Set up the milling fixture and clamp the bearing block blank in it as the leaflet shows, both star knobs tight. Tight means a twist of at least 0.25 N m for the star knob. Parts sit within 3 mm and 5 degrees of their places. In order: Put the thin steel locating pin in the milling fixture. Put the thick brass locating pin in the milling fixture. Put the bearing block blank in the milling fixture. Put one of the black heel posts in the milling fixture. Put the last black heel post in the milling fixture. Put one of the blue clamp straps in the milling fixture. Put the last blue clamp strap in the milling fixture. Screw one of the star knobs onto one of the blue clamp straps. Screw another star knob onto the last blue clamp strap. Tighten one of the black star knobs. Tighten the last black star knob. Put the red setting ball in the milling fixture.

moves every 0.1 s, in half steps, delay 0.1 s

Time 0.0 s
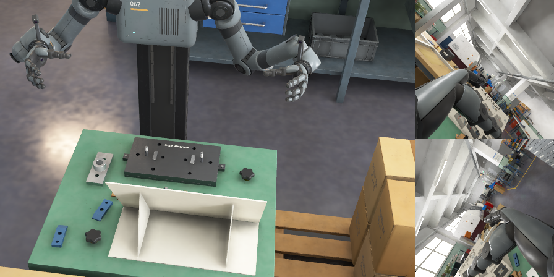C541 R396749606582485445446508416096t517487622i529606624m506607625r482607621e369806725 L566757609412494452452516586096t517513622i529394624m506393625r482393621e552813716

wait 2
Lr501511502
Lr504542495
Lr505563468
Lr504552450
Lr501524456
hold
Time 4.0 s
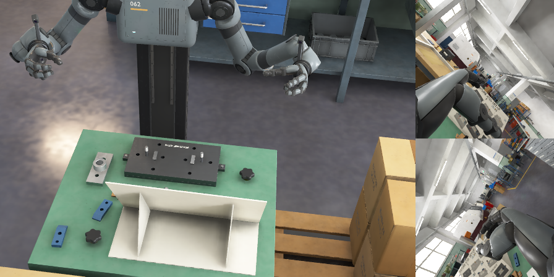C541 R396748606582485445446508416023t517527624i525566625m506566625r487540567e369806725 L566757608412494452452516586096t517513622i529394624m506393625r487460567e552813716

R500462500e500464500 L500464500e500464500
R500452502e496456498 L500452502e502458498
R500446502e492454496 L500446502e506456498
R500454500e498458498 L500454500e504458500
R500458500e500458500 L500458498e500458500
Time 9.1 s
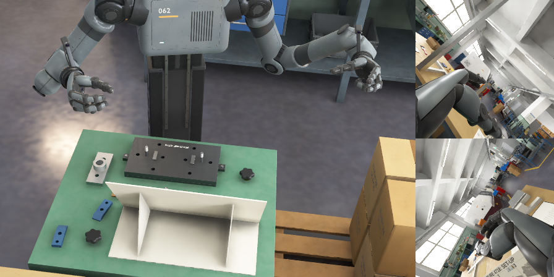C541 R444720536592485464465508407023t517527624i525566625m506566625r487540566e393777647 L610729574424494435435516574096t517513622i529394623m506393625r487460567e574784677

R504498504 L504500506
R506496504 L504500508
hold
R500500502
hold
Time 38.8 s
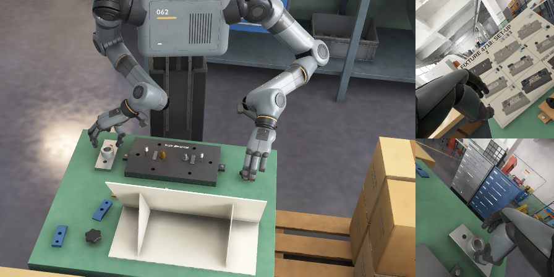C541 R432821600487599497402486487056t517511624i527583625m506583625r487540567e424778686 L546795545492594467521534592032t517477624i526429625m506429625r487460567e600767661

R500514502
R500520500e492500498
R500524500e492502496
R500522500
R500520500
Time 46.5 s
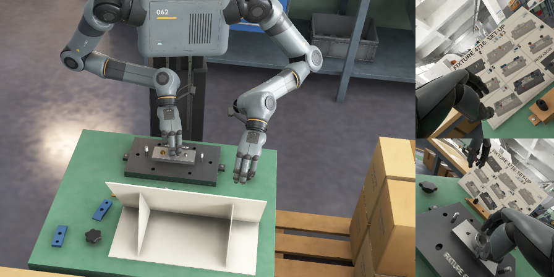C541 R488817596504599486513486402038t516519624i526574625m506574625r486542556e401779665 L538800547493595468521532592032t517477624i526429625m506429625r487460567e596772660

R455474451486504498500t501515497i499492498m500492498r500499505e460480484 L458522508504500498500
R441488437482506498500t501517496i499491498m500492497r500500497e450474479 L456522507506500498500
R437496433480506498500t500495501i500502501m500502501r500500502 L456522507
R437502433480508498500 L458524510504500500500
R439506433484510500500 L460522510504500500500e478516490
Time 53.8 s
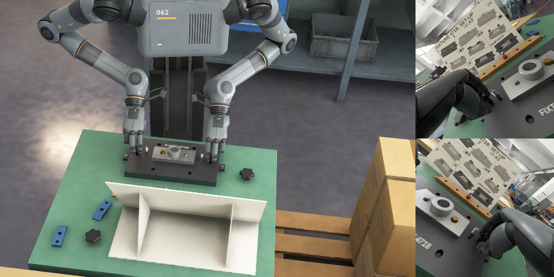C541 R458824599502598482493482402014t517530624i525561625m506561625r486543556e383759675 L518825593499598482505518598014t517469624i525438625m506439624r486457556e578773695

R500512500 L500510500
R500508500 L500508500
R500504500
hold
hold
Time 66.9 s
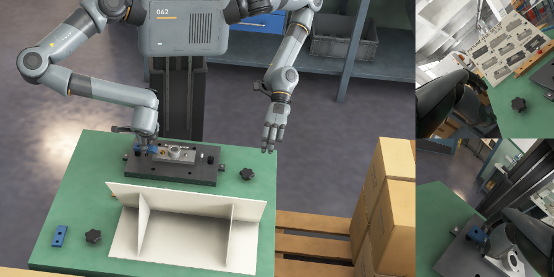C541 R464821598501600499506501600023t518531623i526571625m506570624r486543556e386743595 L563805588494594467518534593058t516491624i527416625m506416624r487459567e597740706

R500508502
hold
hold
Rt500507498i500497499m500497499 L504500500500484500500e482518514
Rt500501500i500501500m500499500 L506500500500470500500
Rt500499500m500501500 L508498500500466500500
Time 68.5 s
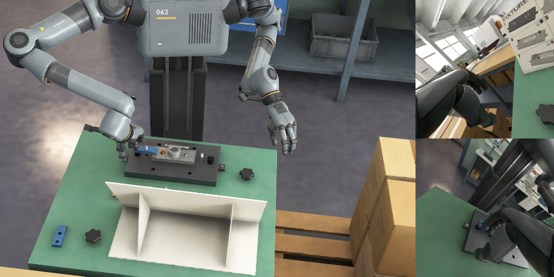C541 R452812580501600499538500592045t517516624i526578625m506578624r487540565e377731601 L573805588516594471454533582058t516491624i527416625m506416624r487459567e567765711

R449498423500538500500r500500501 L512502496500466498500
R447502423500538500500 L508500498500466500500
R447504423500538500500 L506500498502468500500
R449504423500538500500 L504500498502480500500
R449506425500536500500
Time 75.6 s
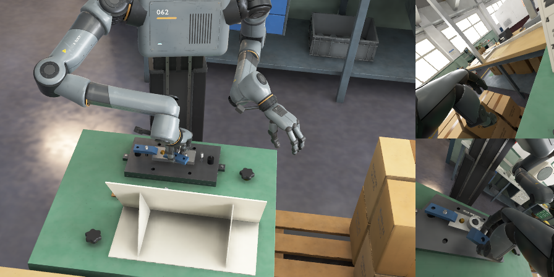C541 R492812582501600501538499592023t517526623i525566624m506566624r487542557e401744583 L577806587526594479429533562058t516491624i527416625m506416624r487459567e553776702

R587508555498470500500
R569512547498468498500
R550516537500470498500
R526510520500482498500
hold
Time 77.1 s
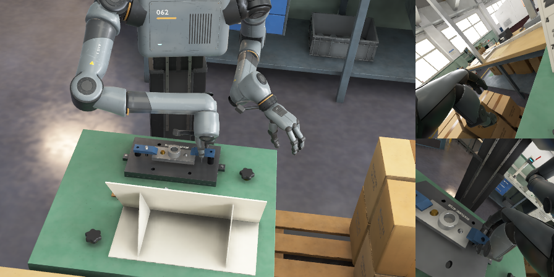C541 R511818594501600501510499599023t517526623i525566624m506566624r487542557e426751577 L577806587526594479429533562058t516491624i527416625m506416624r487459567e553776702

R500510500
R500512500
R498514500
R498512500
R500506500
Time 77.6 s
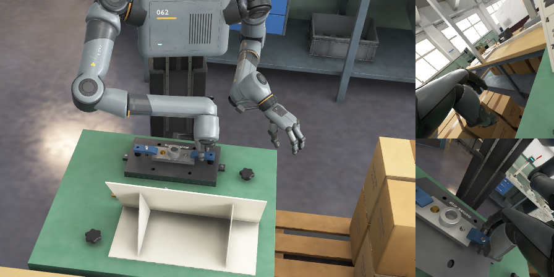C541 R511822594501600501510499599023t517526623i525566624m506566624r487542557e427752577 L577806587526594479429533562058t516491624i527416625m506416624r487459567e553776702

R500502502
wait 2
R500500500t502511498i500495499m500494499
Rt501504500i500498500m500498500
Rt500499500i500501500m500501500
Rt500499500i500501500
Rt500498500i500502500m500502500
Rt500498500i500503500m500502500
Rt500495500i501506500m500507500r500499501
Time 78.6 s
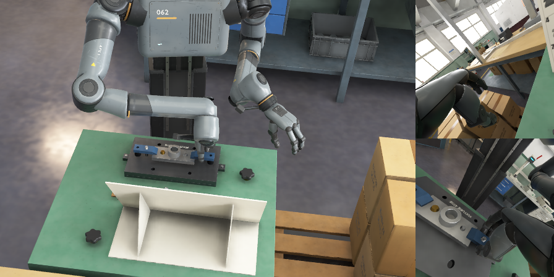C541 R511822594501600501510499599028t517524624i525568625m506568625r487542557e427753578 L577806587526594479429533562058t516491624i527416625m506416624r487459567e553776702

Rt500494500i501507500m500507500r500499505
Rm500506500r500499505
Rr500499506
Rr500499505
hold
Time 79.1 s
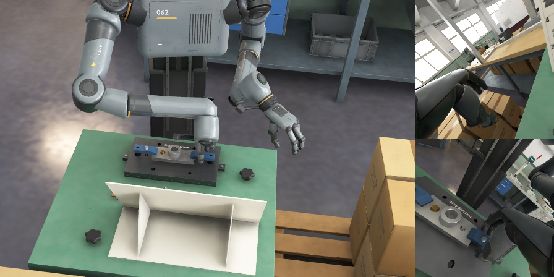C541 R511822594501600501510499599041t517518624i526576625m506576625r487540563e427753578 L577806587526594479429533562058t516491624i527416625m506416624r487459567e553776702

Rr500500502
Rr500500501
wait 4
R500496500 L500496500e504494500
R500484500e502484500 L500484500e504484500
R500470500e502468500 L500470500e502468500
R500456500e502458498 L500456500e500458500
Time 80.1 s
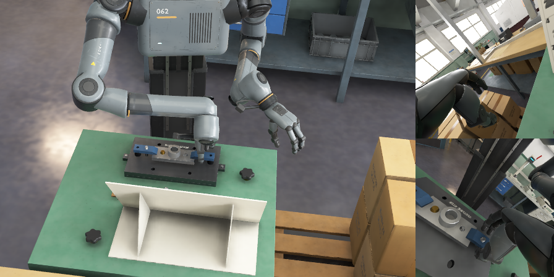C541 R511821594501600501510499599041t517518624i526576625m506576625r487540566e427751578 L577804587526594479429533562058t516491624i527416625m506416624r487459567e554775702

R500446500e500452498 L500446502e500456500
R500448500e500454498 L500448502e500458500
R498454500e500458500 L500454500e500460500
R498458500e502460500 L500460498e500460500
R500460500e502460500 L500460500e500460500
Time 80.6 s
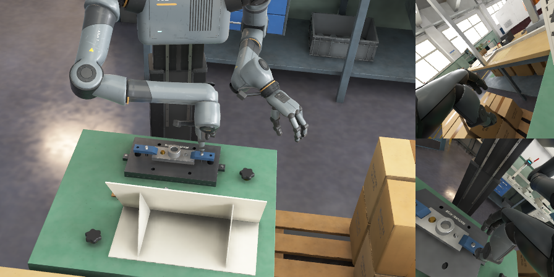C541 R511808594501600501510499599041t517518624i526576625m506576625r487540566e426739577 L577791587526594479429533562058t516491624i527416625m506416624r487459567e554764702

R500462500e504460500 L500460500e500460500
R500460500e502460500 L500460500e500458500
R500464500e504460502 L500464500e500456500
R500474500e504466502 L500474500e500460502
Le500478502
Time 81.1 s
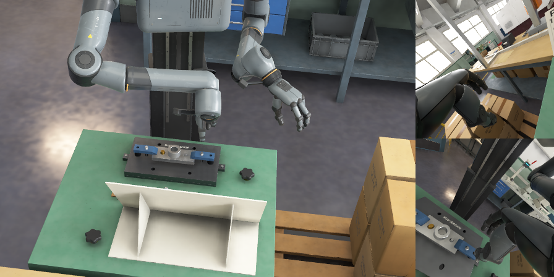C541 R511797594501600501510499599041t517518624i526576625m506576625r487540566e427728577 L577781587526594479429533562058t516491624i527416625m506416624r487459567e554753702

hold
hold
R500498500
hold
R498500498500502500500t500497500i500503500m500503500 L498500500
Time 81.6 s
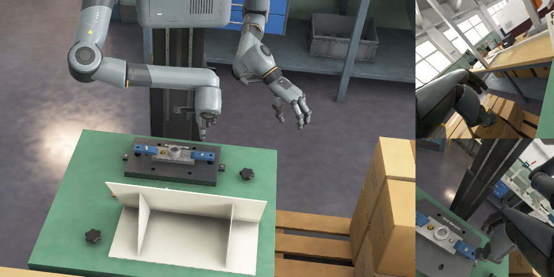C541 R511796594501600501510499599041t517518624i526576625m506576625r487540566e427726578 L577779587526594479429533562058t516491624i527416625m506416624r487459567e554750702

R488504484500516500500t500492500i501508500m500508500 L496504500500508502500
R474510468500532500500 L494510500502514504500
R455514455500538502500 L490514500504516504500
R443514451500538500500 L486516498504518504500
R437514449500538500500 L484522498504518504500
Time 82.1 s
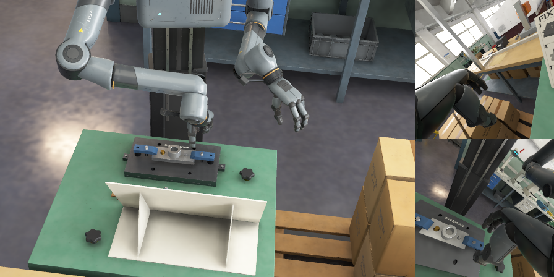C541 R504798587501600500532499595057t517510624i527583625m506584625r487540566e418726579 L576782587521595478435530569058t516491624i527416625m506416624r487459567e556748704

R433514453500538500500 L484526498504518504500
R428512457500538500500 L482528498504518504500
R428512459500538500500 L480528498506518504500
R426512459500538500500 L478528498506516502500
R426510461500538500500 L478528498504516502500
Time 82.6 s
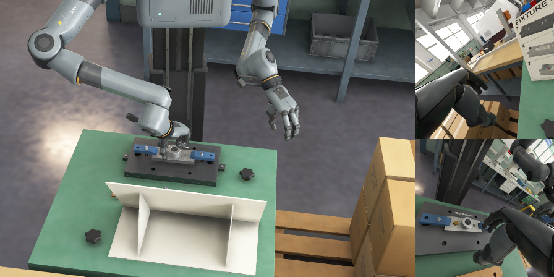C541 R486802575501600500564499577057t517510624i527583625m506584625r487540566e399724587 L571789586514597480446525581058t516491624i527416625m506416624r487459567e561746705

R426510463500536500500e446474531 L478528498504518504500
R424510463500536500500 L478528498504518504500
R424510461500538500500 L478528496506518502500
R426510461500538500500 L478528496506516502500e528498488
R426510463500538500500 L478528496504518504500e528496488
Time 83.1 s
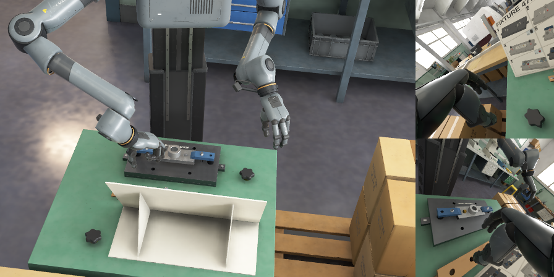C541 R466804564502600500586498550057t517510624i527583625m506584625r487540566e385718597 L564797585509598482459520589058t516491624i527416625m506416624r487459567e566746704

R426510463500538502500 L478530498506518504500e524498488
R426510461500538502500 L480528496506518502500e522502486
R426510459500538500500 L480528496506518502500e522502484
R428512459500538500500 L478530496504516502500e522500484
R428512457500538500500 L478530496504516502500e522500482
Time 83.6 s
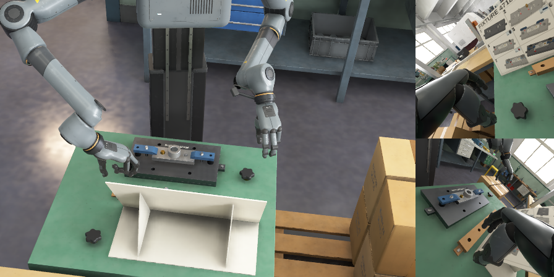C541 R446807553501600500599499517057t517510624i527583625m506584625r487540566e377713605 L558805584504599486474514596058t516491624i527416625m506416624r487459567e573746700

R431512455500538500500 L480530498506518502500e522502480
R435514451500538500500 L480530496506518502500e522504478
R441516445500538500500 L482530496506518500500
R447516439498538500500 L482530496506518500500
R461520432498536502500 L484532498506516502500
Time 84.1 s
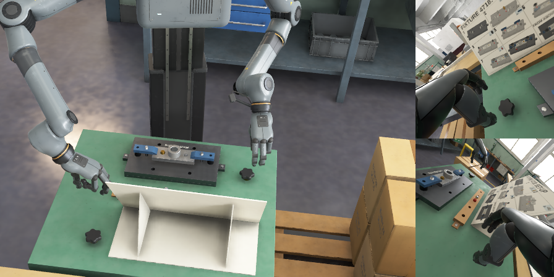C541 R429811540502600500598498481057t517510624i527583625m506584625r487540566e375712608 L553813584502600491490509599058t516491624i527416625m506416624r487459567e578746695

R477524426500536502500 L484534498506516502500
R501526426500538500500 L486530496506518500500
R523526428498538500500e536520460 L488528498506518500500
R539528434498538502500 L492526498506518500500
R545530445498538502500 L496522498506518500500
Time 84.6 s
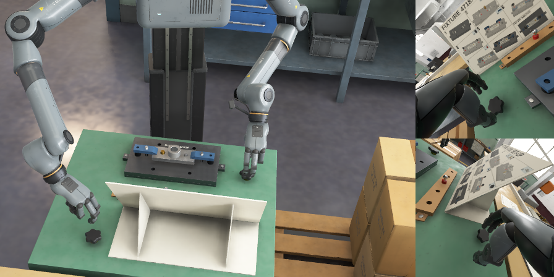C541 R427818521502600500586498449057t517510624i527583625m506584625r487540566e382719601 L549821583500600496506504600058t516491624i527416625m506416624r487459567e584747688

R540530462498538502500 L498516500506516500500
R528526478498534502500 L498512500504514500500
R516514492498520500500 L500506500502510500500
hold
hold
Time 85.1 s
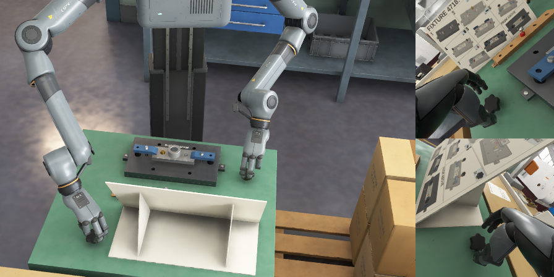C541 R434823513501600500569499427057t517510624i527583625m506584625r487540566e389721595 L549825583500600500518500598058t516491624i527416625m506416624r487459567e590745682

hold
R500508500 L500506500
R500516500500498500500 L500514500
R500522500 L498520500
R500524500498498500500 L498522500
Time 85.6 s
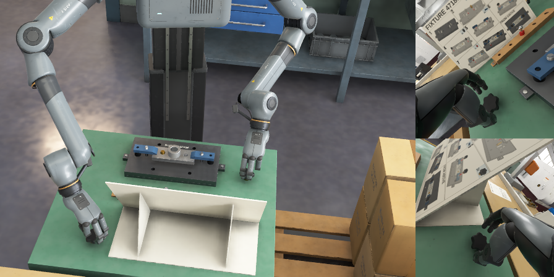C541 R434826513502600500569499428057t517510624i527583625m506584625r487540566e390722595 L549827583500600500518500598058t516491624i527416625m506416624r487459567e589745681

R500524500 L498522500
R500520500 L500520500
L500512500
hold
hold
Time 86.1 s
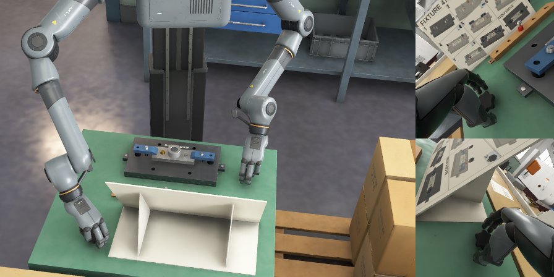C541 R434831513502600499570498428057t517510624i527583625m506584625r487540566e393726594 L548832583500600500518500598058t516491624i527416625m506416624r487459567e587747681

R500500500t500504500i500497500m500497500 Lt500497500i500502500m500503500
Rt500506500i499495500m500495500 Lt500494500i500504500m500505500
Rt500506500m500495500 Li500504500m500505500
Rt500505500i500495500m500495500 Lt500496500i500505500m500505500
Rt500504500i500495500m500495500 Lt500496500i500505500m500505500
Rt500503500i500495500m500495500 Li500505500m500505500
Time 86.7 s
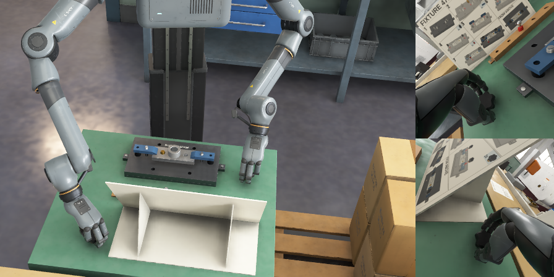C541 R434831513501600499570498428044t517517624i526577625m506578625r487540566e393726594 L548831583500600500518500598047t517485624i526421625m506422624r487459567e587748681

Rt500503500i500495500m500495500 Lt500496500i499506500m500505500
Rt500502500i500499500m500499500 Lt500496500i499506500m500502500
Rt501510498i500497499m500496498r500500498 Lt500500499i500501500
Rt502518497i500493499m500493498r500500497 Lt501492499i500503499m500503499r500500499
Rt502520496i499491499m500491498 Lt501484497i499507498m500507498r500500497
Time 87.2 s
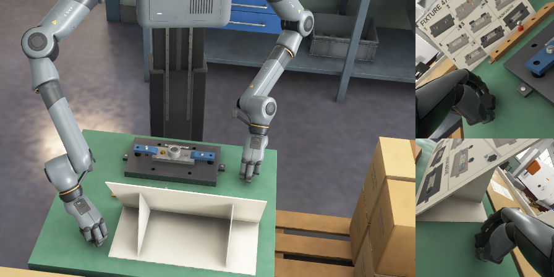C541 R434831513501600499570498428039t517519623i526575624m506575624r487540565e393726594 L548831583500600500518500598041t516483624i526426625m506426625r487459567e587748681

Rt501520496i499490498m500490497r500500497 Lt502479496i499510498m500509497
Ri499489498m500489497r500500497 Lr500500497
Lt502480496i499511498m500510497r500500497
Rr500500497 Lr500500497
Lr500500497
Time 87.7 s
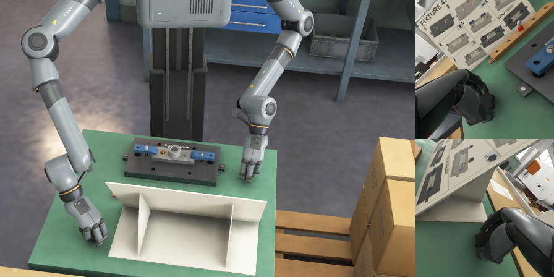C541 R434831513501600499570498428038t516519623i526574625m506574624r487540561e393726594 L548832583500600500518500598038t516481623i526427625m506427624r487459562e587748681

hold
R498496502r500501498 L500496500r500499497
R494478510 L500484500
R486458524500502500500e456456513 L498468502
R475452552500504500500r500501499 L492458504500498500500r500499498
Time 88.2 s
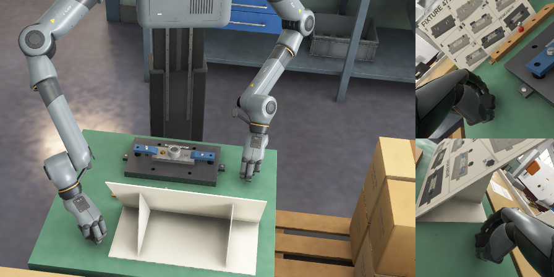C541 R433828515501600499570498428038t516519623i526574625m506574624r487541558e391725595 L548829582500600500518500598038t516481623i526427625m506427624r487458558e588747681

R469458580 L486456508500496500500
R475468600502504498500 L474456508500496500500
R487474604 L466460510500496500500
R503480604500504500500 L460468512500496500500
R517482602500504500500 L458474512500496500500e482510508
